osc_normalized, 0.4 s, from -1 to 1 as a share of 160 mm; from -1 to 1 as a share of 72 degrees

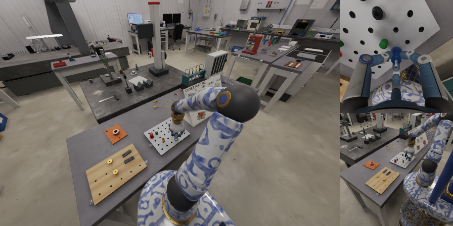R 331 -213 55, 1 0 -100, -97 -26 0, 18, tips 0 -17 145, 14 9 145, -15 8 145. Base. Camera 4 100 685, 58 -45 -68, -62 -79 0

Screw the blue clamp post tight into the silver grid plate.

[0.002, -0.002, -0.001, 0.000, 0.004, 0.506, 0.67, 0.000, -0.048, 0.010, 0.055, 0.028, 0.010, -0.052, 0.031, 0.009, 0.000, 0.000, 0.000]
